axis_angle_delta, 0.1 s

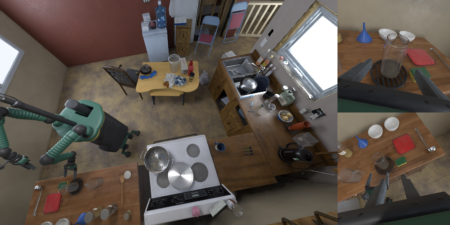R 511 -62 466, 45 17 -88, 30 -95 -3, 40. L 569 90 157, 90 14 -42, 15 -99 0, 110. Base. Camera 13 1173 1528, -35 -19 -92, -33 94 -7

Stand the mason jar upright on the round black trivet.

done
